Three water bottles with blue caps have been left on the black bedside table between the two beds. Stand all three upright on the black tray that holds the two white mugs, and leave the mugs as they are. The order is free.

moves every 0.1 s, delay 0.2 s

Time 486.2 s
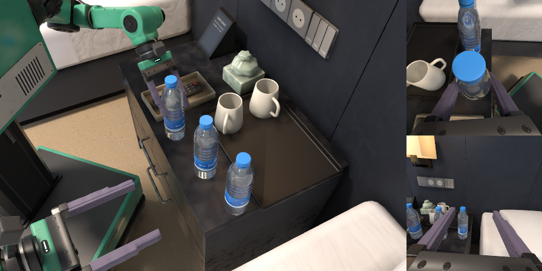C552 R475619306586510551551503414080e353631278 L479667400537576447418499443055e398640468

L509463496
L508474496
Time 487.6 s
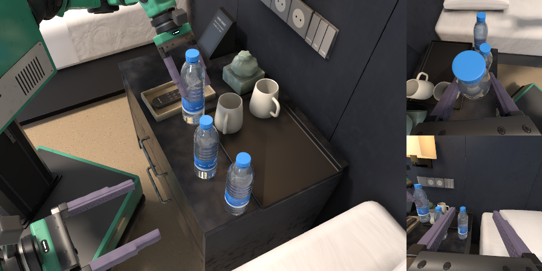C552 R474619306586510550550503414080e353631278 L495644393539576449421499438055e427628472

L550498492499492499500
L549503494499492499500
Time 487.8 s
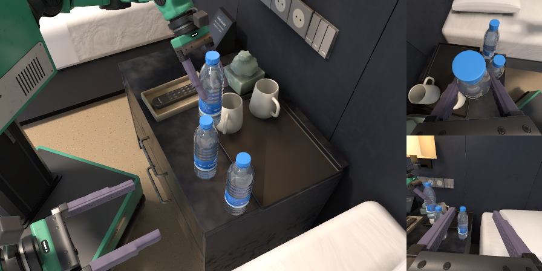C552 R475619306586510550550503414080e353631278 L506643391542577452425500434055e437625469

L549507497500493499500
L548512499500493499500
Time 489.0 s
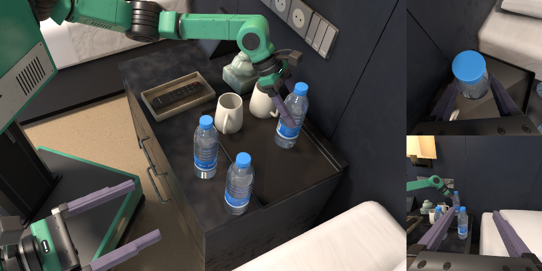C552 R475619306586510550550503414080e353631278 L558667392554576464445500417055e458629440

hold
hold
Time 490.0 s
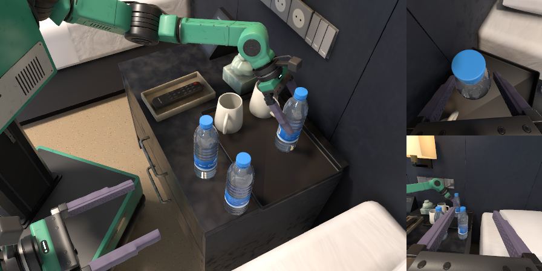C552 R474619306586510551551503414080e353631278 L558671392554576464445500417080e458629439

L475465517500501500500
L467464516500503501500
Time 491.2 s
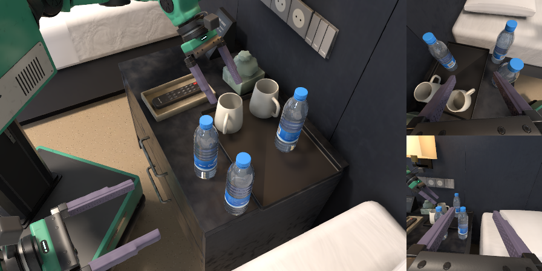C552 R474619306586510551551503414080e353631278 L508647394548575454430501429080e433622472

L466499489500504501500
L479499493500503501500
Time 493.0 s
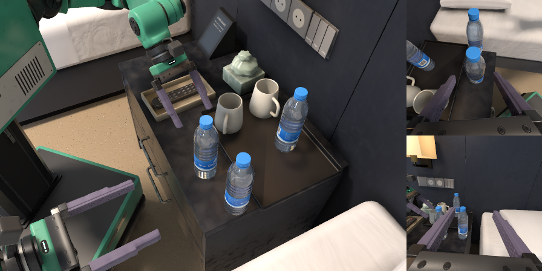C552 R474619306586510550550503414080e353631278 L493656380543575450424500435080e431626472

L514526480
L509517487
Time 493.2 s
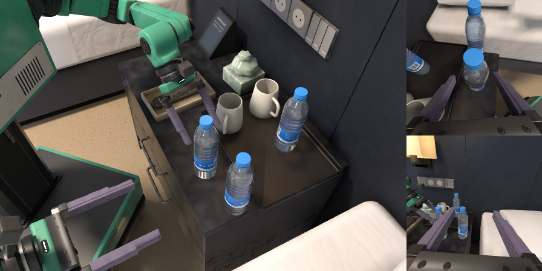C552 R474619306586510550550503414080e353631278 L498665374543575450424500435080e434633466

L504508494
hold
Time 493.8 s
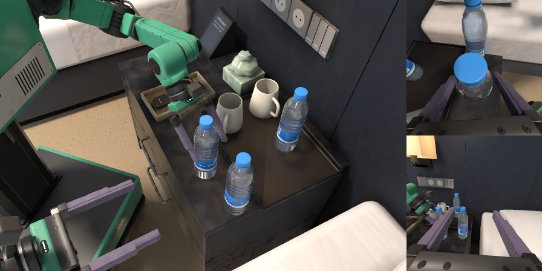C552 R474619306586510551551503414080e353631278 L501672370543575449424500435080e436639459

L500499500500500500460
L500499501500500500460
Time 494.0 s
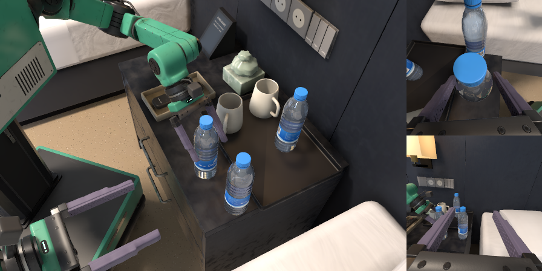C552 R474619306586510551551503414080e353631278 L501672369543575450424500435080e436639459

L500499501500500500490
L500499501500500500490
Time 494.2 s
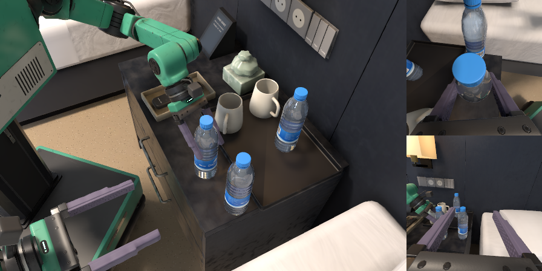C552 R474619306586510551551503414080e353631278 L501672369543575449424500435056e436639459

L500498501500500500490
L500492501500500500490
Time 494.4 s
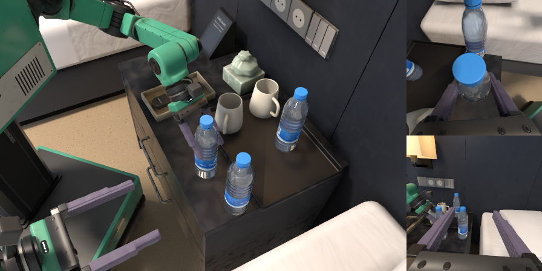C552 R474619306586510551551503414080e353631278 L501672369543575449424500435055e436639459

L500483501
L502473500
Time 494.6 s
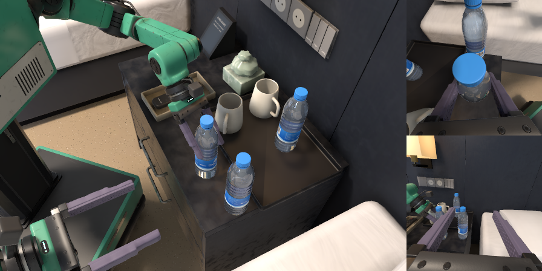C552 R474619306586510551551503414080e353631278 L501671370542575449424499435055e436639459

L504468500
L505473501
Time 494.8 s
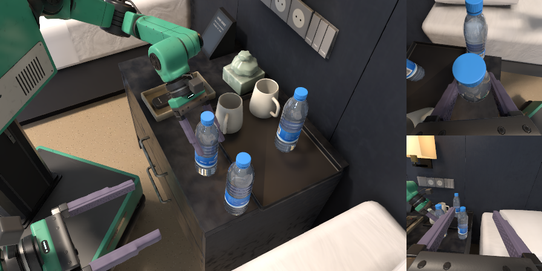C552 R475619306586510551551503414080e353631278 L502667370542575450424499435055e437638459

L505482501
L503490500
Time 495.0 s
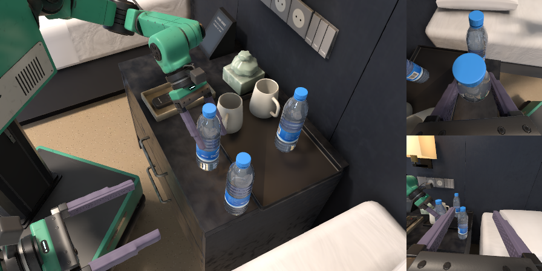C552 R474619306586510551551503414080e353631278 L503661370542575450424499435055e439636458

hold
hold
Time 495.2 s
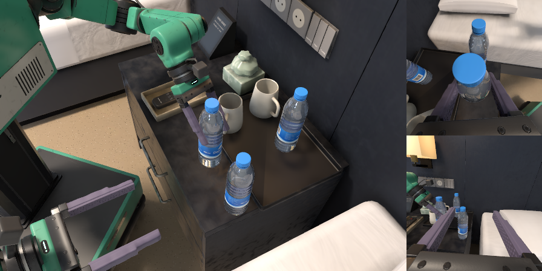C552 R474619306586510551551503414080e353631278 L504658370542575449424499435055e441636458

hold
L512497502500498499500
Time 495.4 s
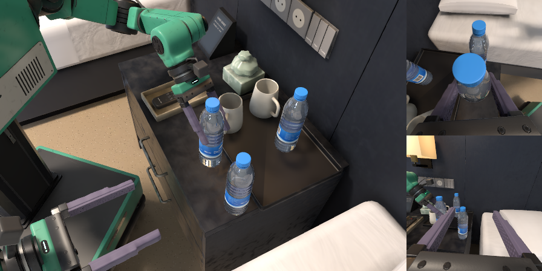C552 R474619306586510551551503414080e353631278 L504658370542575449424499435055e441635458

L527496503500496499500
L540498501500494500500
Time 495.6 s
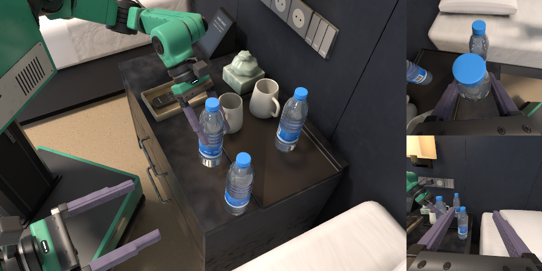C552 R474619306586510551551503414080e353631278 L505658370543575450424500435055e441635458

L550500499500493500500
L554502496500492499500
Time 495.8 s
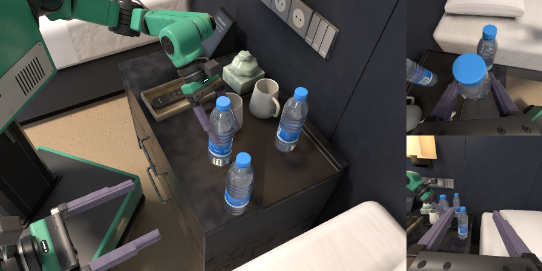C552 R474619306586510550550503414080e353631278 L512657370545575451426500432055e443636455

L551504492500492499500
L544508489500493499500
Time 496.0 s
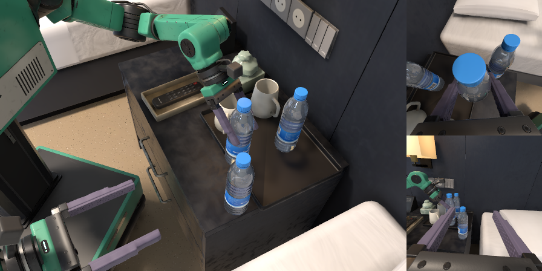C552 R475619306586510550550503414080e353631278 L524658370547575454430500428055e448636449

L535512488499494499500
L522516491499496499500
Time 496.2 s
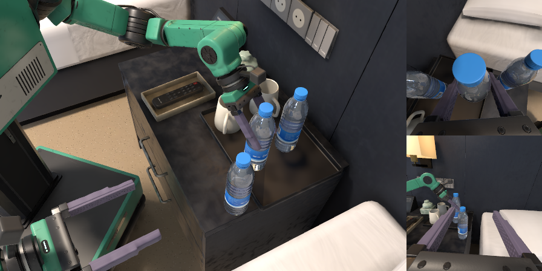C552 R475619306586510550550503414080e353631278 L536660368549575457434500425055e453635442

L510518495500498499500
L503514498
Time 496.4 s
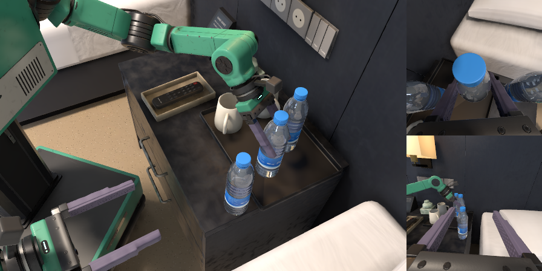C552 R475619306586510550550503414080e353631278 L543664365551575458437499422055e456634436

L500509500
hold
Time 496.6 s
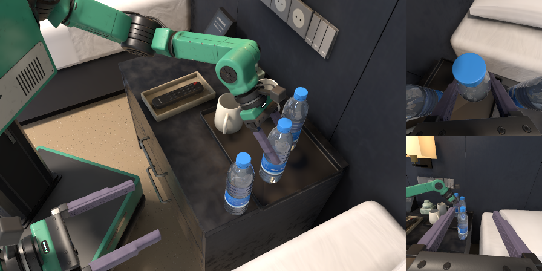C552 R475619306586510550550503414080e353631278 L544669364552575459438500421055e456634433

hold
L499500500500500500525
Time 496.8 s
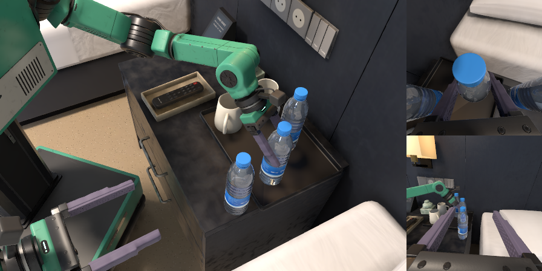C552 R474619306586510551551503414080e353631278 L545670364552575459438500421055e456635432

hold
hold
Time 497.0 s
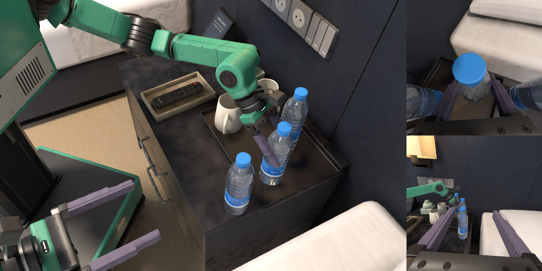C552 R474619306586510551551503414080e353631278 L545670364552575459438500421055e456635432

L499500501
L498499502e498503498
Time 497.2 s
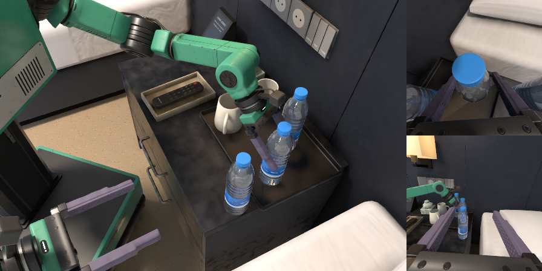C552 R474619306586510551551503414080e353631278 L545670364552575459438500421080e456635432

L493491506
L487481510
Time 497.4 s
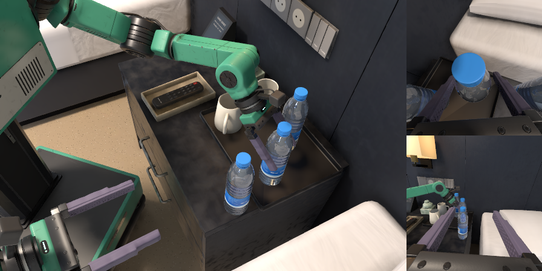C552 R474619306586510551551503414080e353631278 L545670364552575459438500421080e456635432

L481472516
L475467518
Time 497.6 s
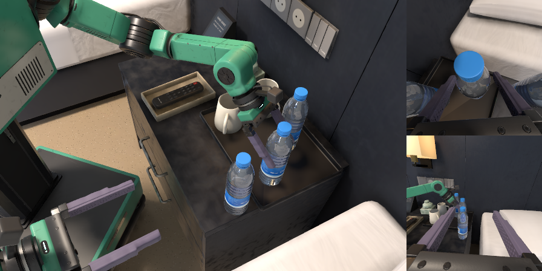C552 R474619306586510551551503414080e353631278 L543668366552575459438500421080e455635433

L468467512500502500500
L462471504499504500500
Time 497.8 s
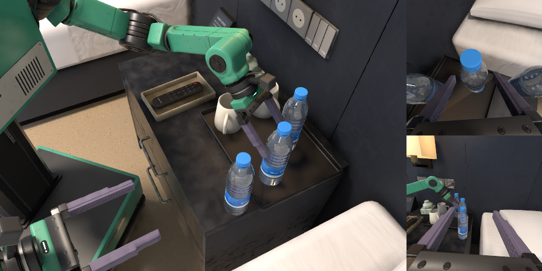C552 R474619306586510551551503414080e353631278 L538661369553574459438500421080e454635438

L458478494499505500500
L456484486499505500500
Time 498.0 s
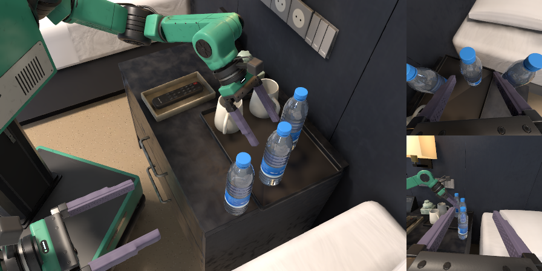C552 R474619306586510551551503414080e353631278 L531654371552574458437500422080e452634444

L456489481499505500500
L458492481499505499500e495506500
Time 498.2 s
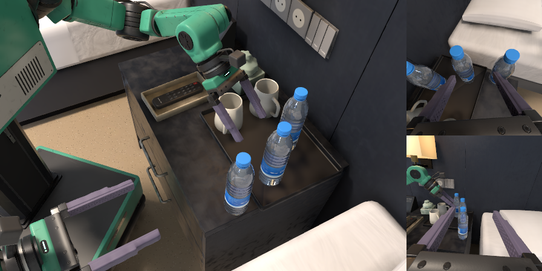C552 R474619306586510551551503414080e353631278 L521650369552573455434500425080e450634448

L467494485499504500500
L478496491499503500500
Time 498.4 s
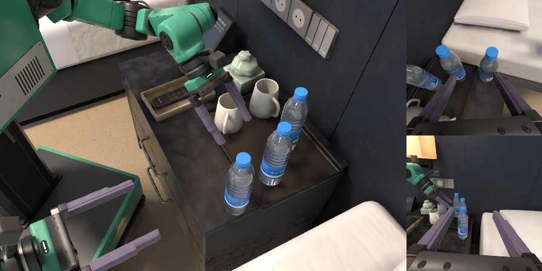C552 R474619306586510551551503414080e353631278 L512648365551572453432500427080e449634449

L489497495
L496499499
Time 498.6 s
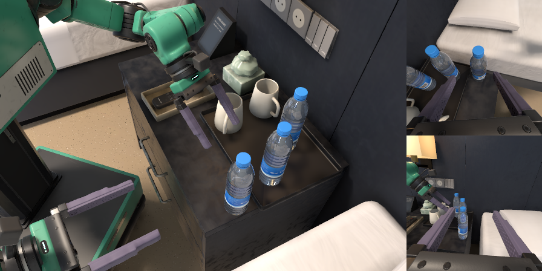C552 R474619306586510551551503414080e353631278 L506647362550572451430500429080e448636449

hold
hold
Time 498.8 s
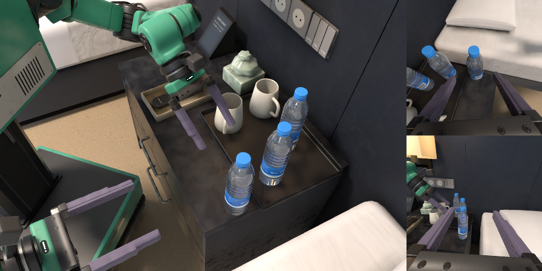C552 R474619306586510551551503414080e353631278 L504646361549571451429500429080e448636449

L506509493
L513521485
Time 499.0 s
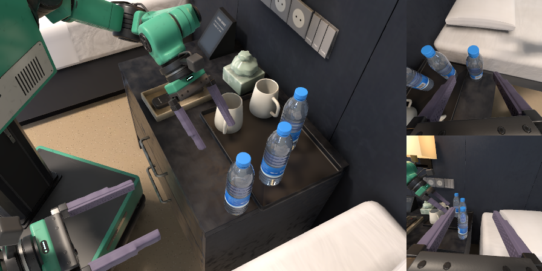C552 R474619306586510551551503414080e353631278 L504646361549572450429500430080e448636449

L519530478
L523535475
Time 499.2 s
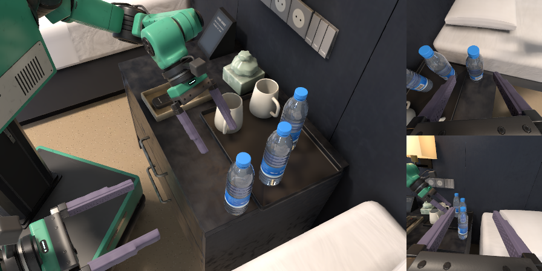C552 R474619306586510551551503414080e353631278 L506649359549572450429500430080e448636448

L524536475
L522534476
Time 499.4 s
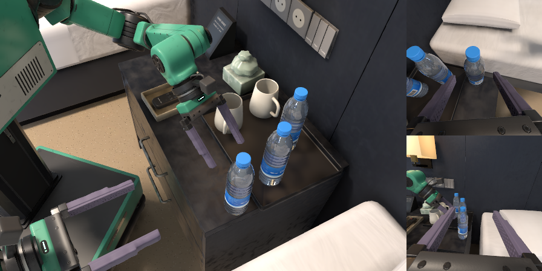C552 R474619306586510550550503414080e353631278 L511657354549572451429500430080e449638444

L517526481
L511517488
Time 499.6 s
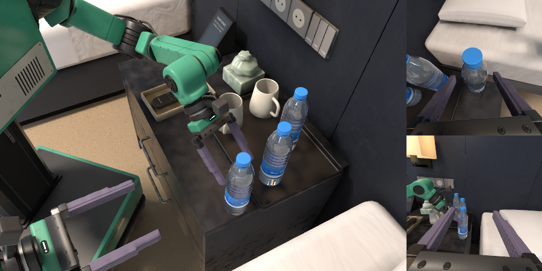C552 R474619306586510550550503414080e353631278 L516665348548572451429500430080e450640438

L505507495
L501501499
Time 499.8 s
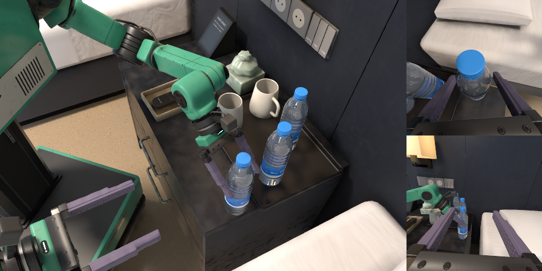C552 R474619306586510550550503414080e353631278 L520670344548572451429500430080e450641433

hold
hold
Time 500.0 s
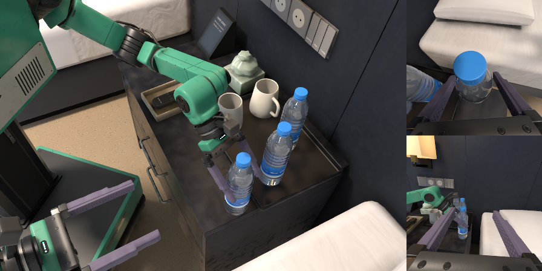C552 R474619306586510551551503414080e353631278 L521672343549572451429500430080e450641432

L500499500500499500460
L500499500500499500460
L499499501500500500460
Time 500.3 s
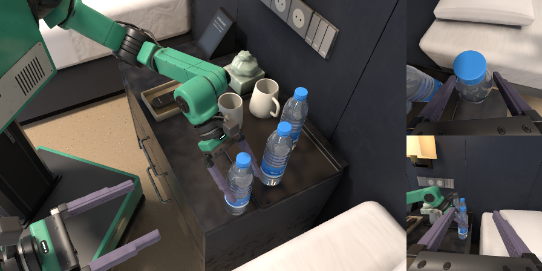C552 R474619306586510551551503414080e353631278 L521672344549572451429500429080e450642432

L499499501500500500460
L499499501500500500490
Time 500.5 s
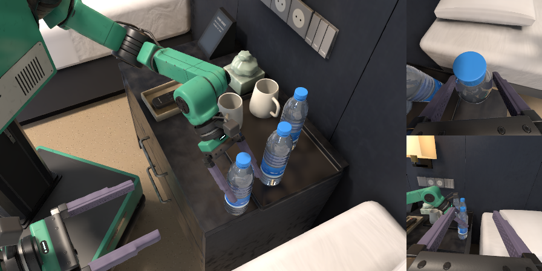C552 R474619306586510551551503414080e353631278 L521672343549572451430500429062e450642431

L499499501500500500490
L500495501500500500490
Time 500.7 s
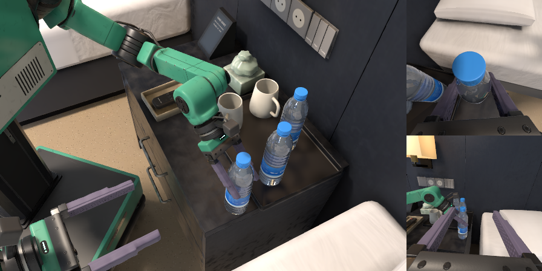C552 R474619306586510551551503414080e353631278 L521672343549572451429500429055e450642431

L500488501500500500490
L499477502
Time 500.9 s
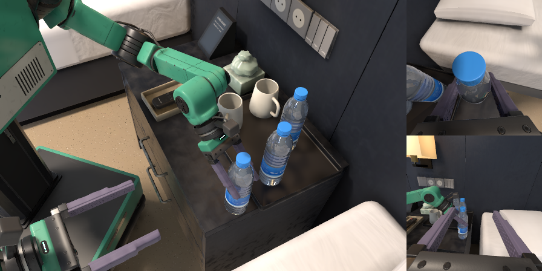C552 R474619306586510551551503414080e353631278 L521672343549572451429500429055e450642432

L497469504
L497469506
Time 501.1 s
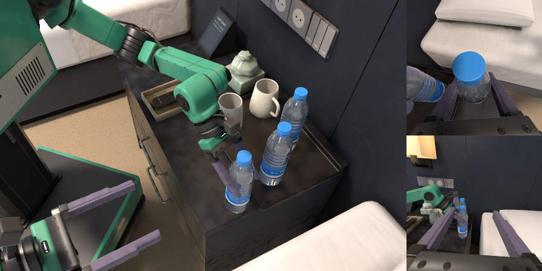C552 R475619306586510551551503414080e353631278 L521669344549572451429500429055e451641431

L498476506
L498486505
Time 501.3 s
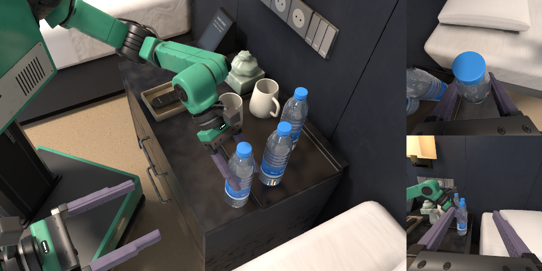C552 R474619306586510551551503414080e353631278 L520662345549572451430500429055e452639432

L499493503
L499497501
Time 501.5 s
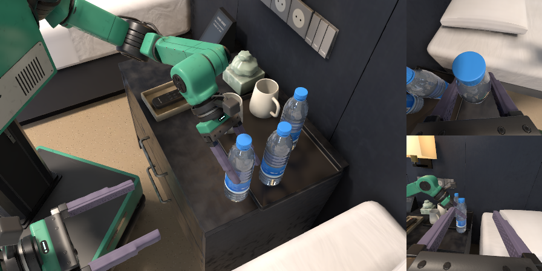C552 R474619306586510551551503414080e353631278 L520658346549572451429500429055e453638433

hold
hold
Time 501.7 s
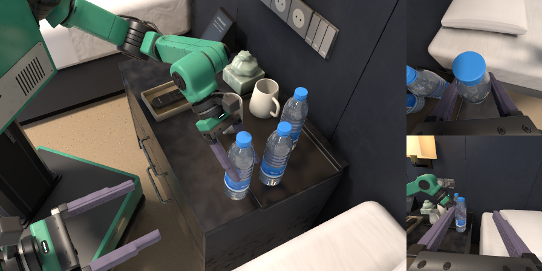C552 R474619306586510551551503414080e353631278 L520658346549572451429500429055e453638434

L497497511500499500500
L495496524500496500500e493503516
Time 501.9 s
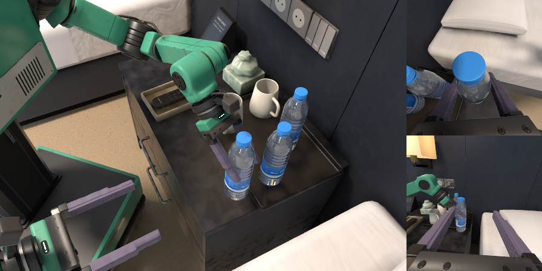C552 R474619306586510551551503414080e353631278 L520658346549572451429500429055e453638434

L498495537500494500500
L503496546500493500500
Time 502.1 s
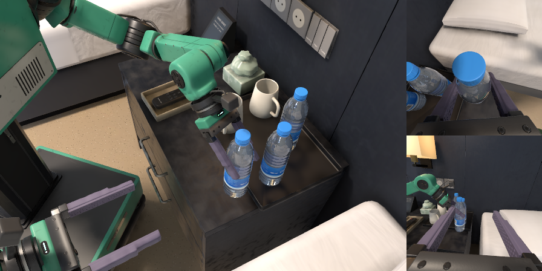C552 R475619305586510551551503414080e353631278 L519658349550572452431500428055e453638435

L511498549500492500500
L517501548500492500500
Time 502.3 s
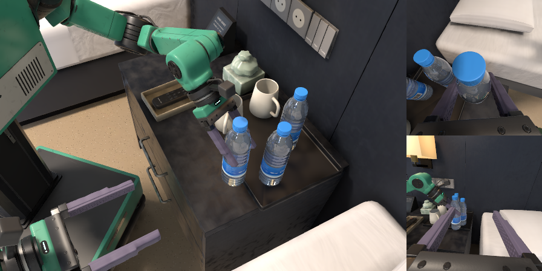C552 R474619306586510551551503414080e353631278 L519657358552572454434500425055e450638440

L521504545500492500500
L523507541500492500500
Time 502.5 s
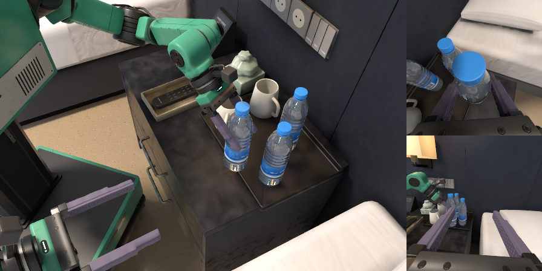C552 R474619306586510551551503414080e353631278 L522657369555572457439500421055e448637448

L520512533500493500500
L515517524501495499500
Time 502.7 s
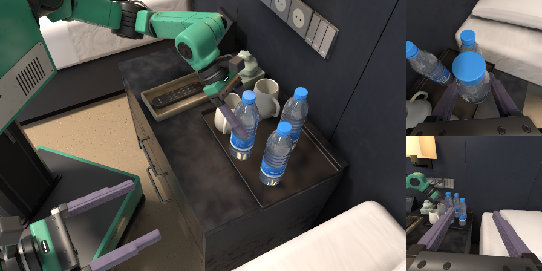C552 R474619306586510551551503414080e353631278 L527659378557572460444499417055e446636452

L509518514501497499500
L504517507
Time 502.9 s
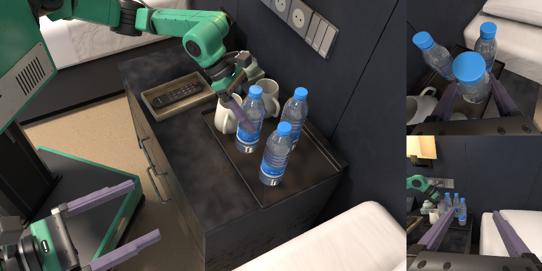C552 R475619306586510551551503414080e353631278 L531662385559572463448499415055e444635455

L500512503
L498507501
